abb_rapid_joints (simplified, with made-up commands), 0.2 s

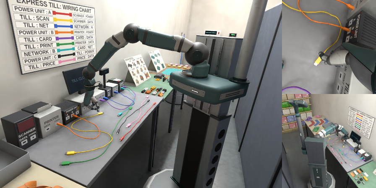R joints 46 70 68 41 -53, 442 -417 838, -59 -8 -80, 79 10 -60, 0, tips 54 55 112, 21 45 120, 3 37 73. Torso joints 752. Base. Camera 757 590 1343, -51 -78 -36, -85 53 5
MoveAbsJ [45.7,70.5,67.8,41.3,-52.9], v10, fine, tool0;
g_MoveTo 0.0;
Set_thumb [54.1,54.8,112.4];
Set_index [20.5,45.2,119.8];
Set_middle [3.2,36.5,72.5];
Set_torso [751.7];
Set_base [0.0,0.0,0.0];

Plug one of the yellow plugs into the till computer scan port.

MoveAbsJ [46.5,71.6,69.0,39.1,-53.4], v150, fine, tool0;
Set_thumb [54.1,55.0,112.4];
Set_index [20.1,44.7,119.6];
Set_middle [4.3,36.4,71.1];
